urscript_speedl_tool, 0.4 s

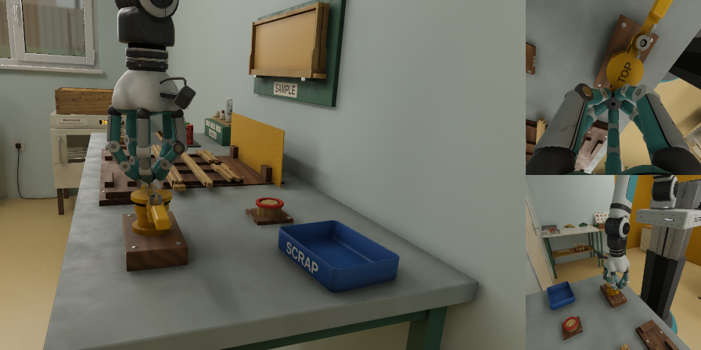R -169 150 602, 0 100 0, -99 0 16, 21, tips 0 -19 147, 17 -6 146, 11 15 147, -11 15 146, -17 -5 146. Base. Camera 257, 1 24 97, 100 -6 0

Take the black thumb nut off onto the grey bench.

speedl(in_tool([0.000, 0.000, -0.032, 0.00, 0.00, -0.47]), a=5)
rq_move(245)
set_thumb([0.000, 0.000, 0.000])
set_index([0.000, 0.000, 0.000])
set_middle([0.000, 0.000, 0.000])
set_ring([0.000, 0.000, 0.000])
set_little([0.000, 0.000, 0.000])
set_base([0.000, 0.000, 0.000])
